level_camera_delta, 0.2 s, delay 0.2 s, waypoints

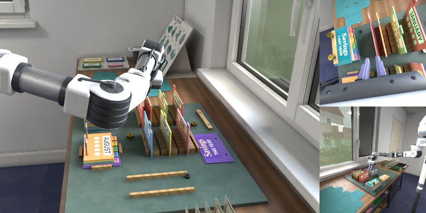R -60 479 1175, -18 86 48, 98 11 18, 17. Base. Camera 627, 1 40 92, 100 -2 0

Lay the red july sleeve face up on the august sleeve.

R504504534502500489500 B500500500
